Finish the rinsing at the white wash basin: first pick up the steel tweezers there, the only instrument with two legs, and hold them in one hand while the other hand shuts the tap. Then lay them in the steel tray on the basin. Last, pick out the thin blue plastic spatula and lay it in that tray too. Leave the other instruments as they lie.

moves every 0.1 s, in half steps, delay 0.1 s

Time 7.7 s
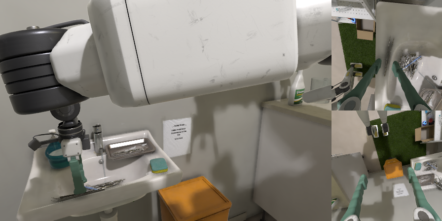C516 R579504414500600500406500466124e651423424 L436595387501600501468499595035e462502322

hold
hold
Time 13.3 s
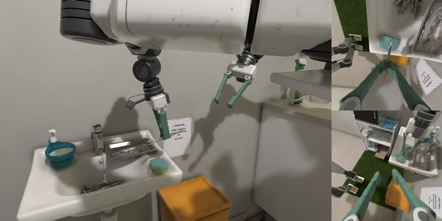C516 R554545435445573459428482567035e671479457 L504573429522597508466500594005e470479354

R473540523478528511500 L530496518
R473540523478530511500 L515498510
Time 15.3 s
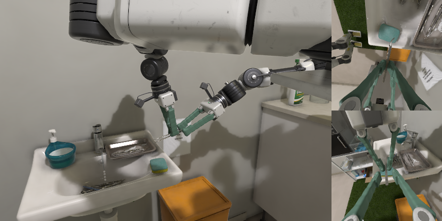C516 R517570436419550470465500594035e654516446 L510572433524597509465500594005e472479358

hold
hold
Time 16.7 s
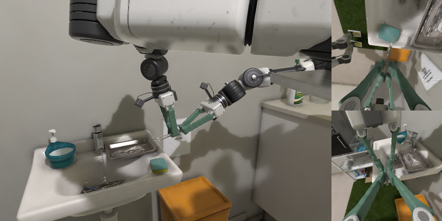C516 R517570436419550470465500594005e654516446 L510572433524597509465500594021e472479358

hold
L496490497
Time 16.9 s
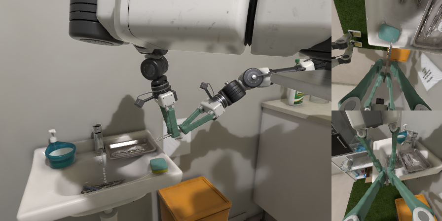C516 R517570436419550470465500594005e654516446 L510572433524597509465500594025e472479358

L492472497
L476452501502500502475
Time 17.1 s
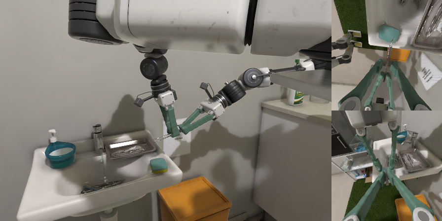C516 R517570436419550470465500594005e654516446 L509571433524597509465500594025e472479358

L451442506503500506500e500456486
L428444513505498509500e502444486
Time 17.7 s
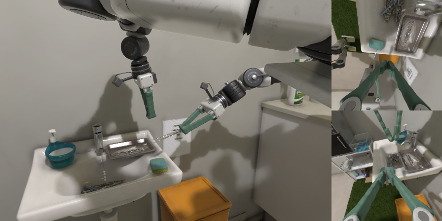C516 R517570436419550470465500594005e654516446 L486555438514598516463490592000e471467354

L394482524510496517500
L392490524510496517500
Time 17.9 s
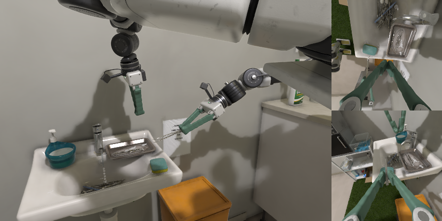C516 R517570436419550470465500594005e654516446 L475553441509598520463485591000e471466354

L394498524510496517500
L394508524510494517500
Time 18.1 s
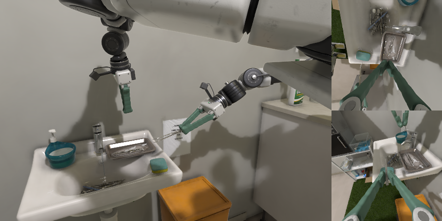C516 R517570436419550470465500594005e654516446 L463552443503597523462480590000e472466354

L394514524510494517500
L398518523508496517500
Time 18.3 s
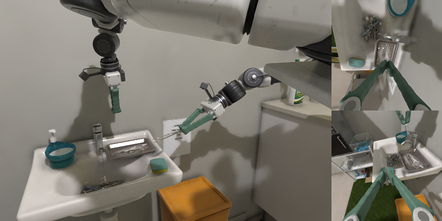C516 R517570436419550470465500594005e654516446 L452553446497596526462474589000e472467355

L409518520508496515500
L431524517507498511500
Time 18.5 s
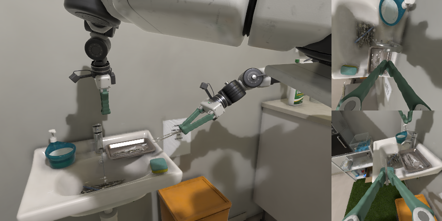C516 R517570436419550470465500594005e654516446 L441555448491595529462470588000e473469357

L458538511505498509500
L481542506
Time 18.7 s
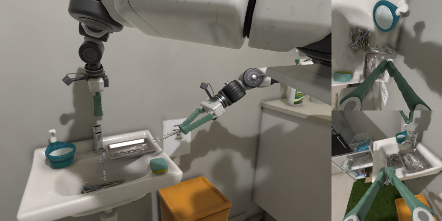C516 R517570436419550470465500594005e654516446 L434558450488594531463467587000e473471359

L496536499
L503524496
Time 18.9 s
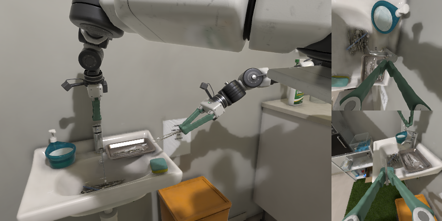C516 R517570436419550470465500594005e654516446 L433562450486594531463466586000e473474360

L505518493
L505514493
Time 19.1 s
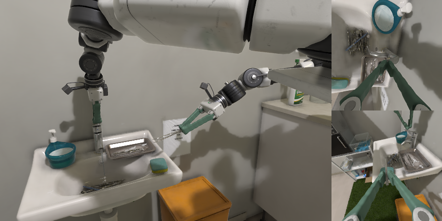C516 R517570436419550470465500594005e654516446 L433565449486594531462466586000e473475359

L505512493
L503514492
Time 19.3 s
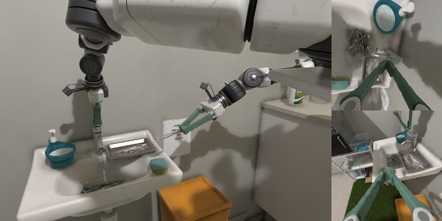C516 R517570436419550470465500594005e654516446 L434566448486594532463466586000e472476358

L503514492
L503514492
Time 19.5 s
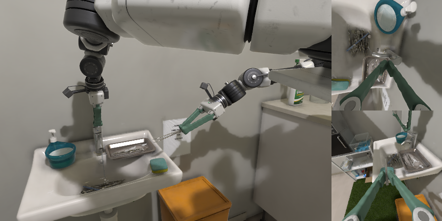C516 R517570436419550470465500594005e654516446 L434567448486594532463465586000e471477357

L503514490
L503512492
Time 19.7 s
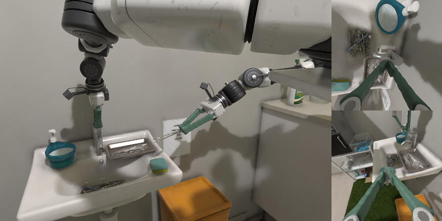C516 R517570436419550470465500594005e654516446 L434568447486594532463465586000e471477356

hold
hold
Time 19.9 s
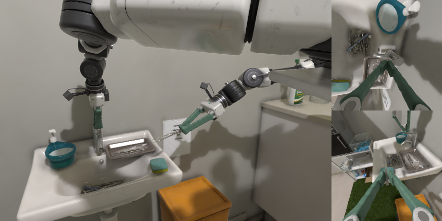C516 R517570436419550470465500594005e654516446 L435569447486594532463465586000e470477355

hold
hold
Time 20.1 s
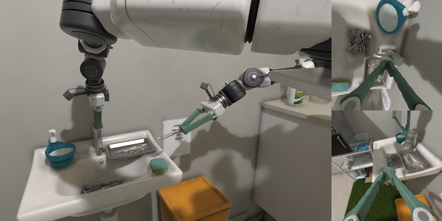C516 R517570436419550470465500594005e654516446 L435569447486594532463465586000e470478355

L503488494
L509468493498500498525e499472496
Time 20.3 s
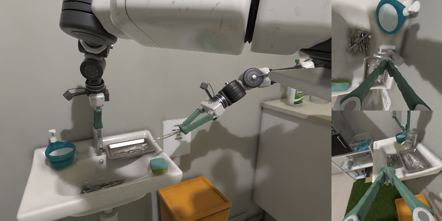C516 R517570436419550470465500594005e654516446 L435568447486594532463465586000e470478355

L535448494497502496500e499462494
L568446489493504493500e499464490
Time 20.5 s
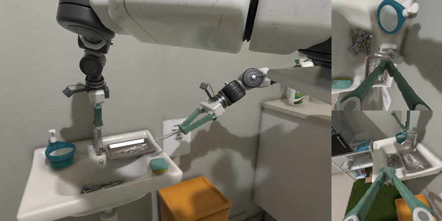C516 R517570436419550470465500594005e654516446 L436564446487594531462466586000e470475354

L593460486489504489500
L605478483488504486500
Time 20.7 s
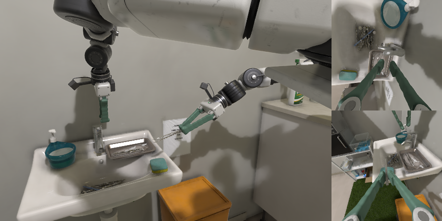C516 R517570436419550470465500594005e654516446 L445559444490595529463469588024e470471352

L611490482488504486500
L611496480488504486500
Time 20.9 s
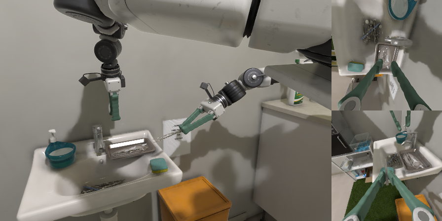C516 R517570436419550470465500594005e654516446 L456557442495597525463475589025e470469352

L611498480488504486500e507490511
L613504481488504486500e510484515
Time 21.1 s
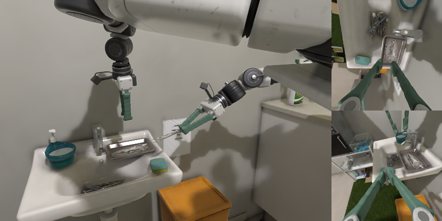C516 R517570436419550470465500594005e654516446 L468557440499598521463480591025e470469352

L613512481488504486500e514482520
L610518480488504486500e511496522
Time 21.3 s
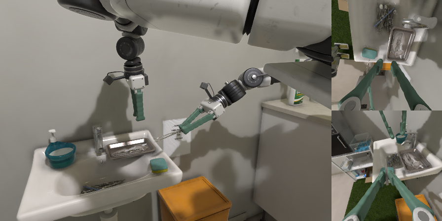C516 R517570436419550470465500594005e654516446 L480557438504598517463486592025e471467354

L606520480488504484500e509506521
L597522480490502487500e509510521
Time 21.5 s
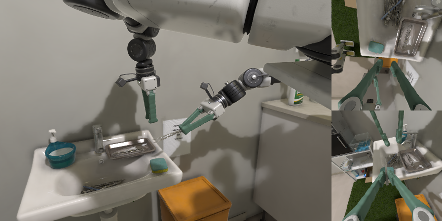C516 R517570436419550470465500594005e654516446 L492559436509599512464491593025e473466356

L578526486491502489500
L560528492493502491500
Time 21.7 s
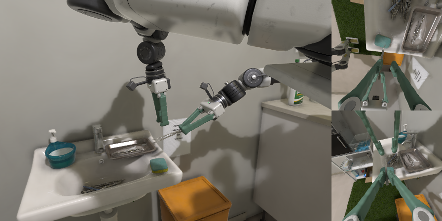C516 R517570436419550470465500594005e654516446 L502562433513599509464496593025e474467358

L537536495
L520540501
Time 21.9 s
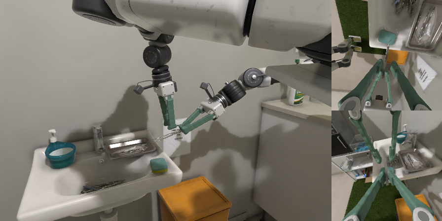C516 R517570436419550470465500594005e654516446 L508565433516599506465499594025e474469360

L508538501
L506530501
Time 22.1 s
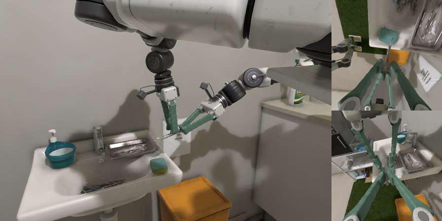C516 R517570436419550470465500594005e654516446 L509569433516599506465500594025e475471362

L502518500
hold
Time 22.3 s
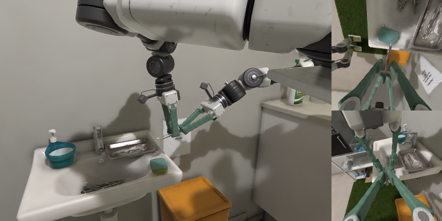C516 R517570436419550470465500594005e654516446 L510572433516599506465500594025e475473362

hold
hold
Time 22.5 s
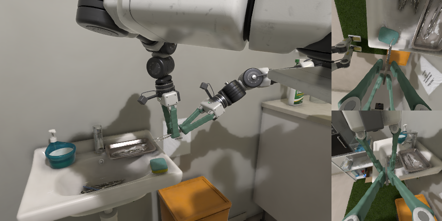C516 R517570436419550470465500594005e654516446 L510573433516599506465500594025e475474362

L500500500500500500475
hold
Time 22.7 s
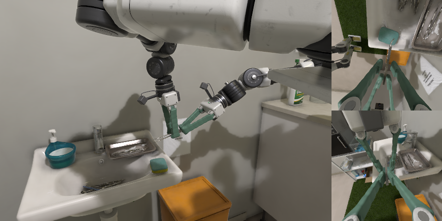C516 R517570436419550470465500594005e654516446 L509573433516599506465500594025e475474362

hold
hold
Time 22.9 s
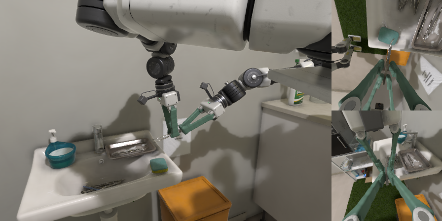C516 R517570436419550470465500594005e654516446 L510573433516599506465500594010e475474362

hold
hold
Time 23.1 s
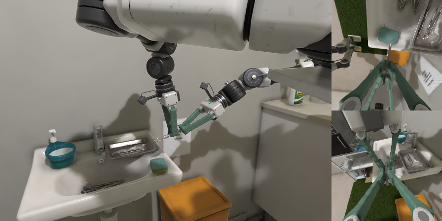C516 R517570436419550470465500594005e654516446 L509573433516599506465500594005e475474362

hold
hold
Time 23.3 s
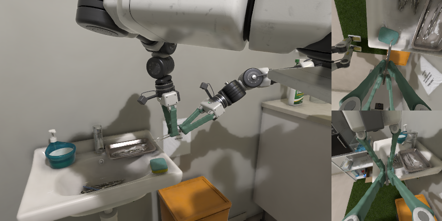C516 R517570436419550470465500594005e654516446 L509573433516599506465500594005e475474362

hold
hold
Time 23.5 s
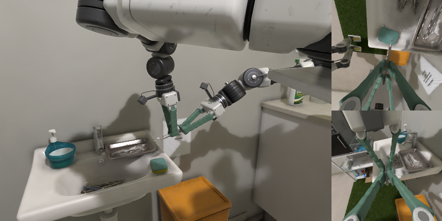C516 R517570436419550470465500594005e654516446 L509573433516599506465500594005e475474362

R500500500500500500539
hold
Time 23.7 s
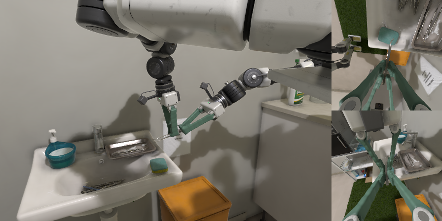C516 R517570436419550470465500594005e654516446 L509573433516599506465500594005e475474362

hold
hold
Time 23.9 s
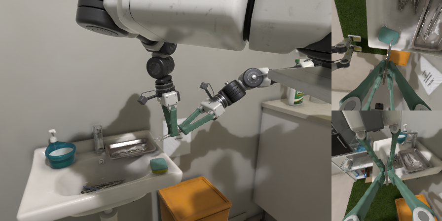C516 R517570436419550470465500594018e654516446 L510573433516599506465500594005e475474362

hold
hold
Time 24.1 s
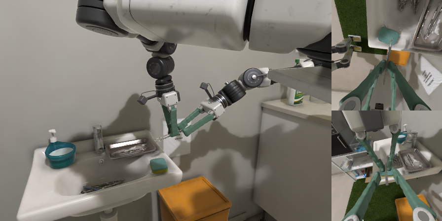C516 R517570436419550470465500594045e654516446 L510573433516599506465500594005e475474362

hold
hold
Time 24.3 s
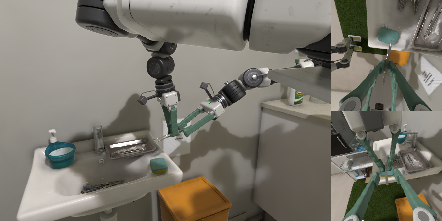C516 R517570436419550470465500594045e654516446 L510573433516599506465500594005e475474362

R508498503
R521494509
